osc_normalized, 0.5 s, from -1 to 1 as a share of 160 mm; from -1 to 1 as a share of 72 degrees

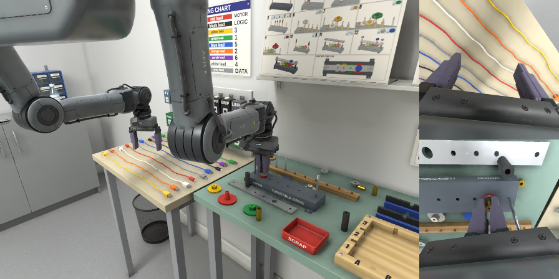R 417 -361 841, 11 -5 -99, 38 92 0, 10. L 481 108 876, 0 0 -100, 0 100 0, 94. Base. Camera -409 -407 1261, 90 25 -35, 25 -97 -5

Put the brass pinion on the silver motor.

[0.000, 0.001, -0.033, 0.000, 0.000, 0.000, 0.99, 0.000, 0.000, 0.000, 0.000, 0.000, 0.000, -1.00, 0.000, 0.000, 0.000]
